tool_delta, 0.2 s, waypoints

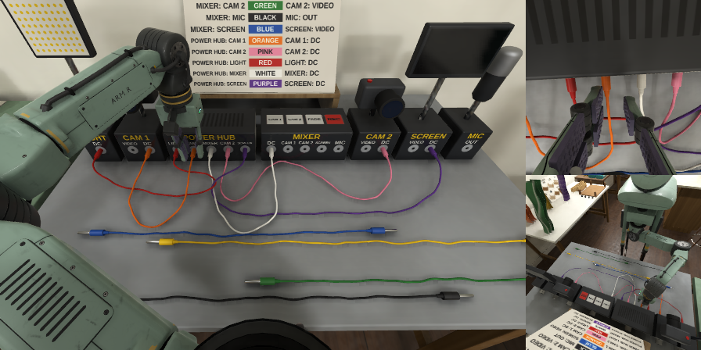R -178 424 497, 0 100 5, 100 0 -5, 25. Base. Head 0 46. Camera 1322, 0 72 70, 100 0 0

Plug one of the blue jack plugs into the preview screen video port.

R476530488499500518499 E500499
